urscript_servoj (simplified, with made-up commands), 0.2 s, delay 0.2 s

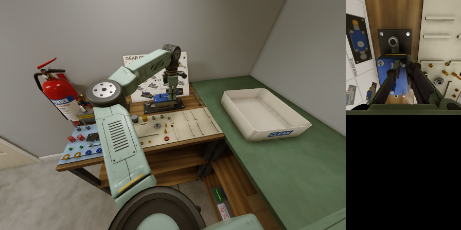R joints -20 106 89 73 75 96 40, 804 -181 94, 0 0 -100, -100 6 0, 13. Torso joints 598. Camera 234 -23 511, 68 -20 -70, -28 -96 0
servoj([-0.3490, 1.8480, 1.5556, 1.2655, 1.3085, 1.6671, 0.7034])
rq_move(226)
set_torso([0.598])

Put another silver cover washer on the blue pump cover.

rq_move(201)
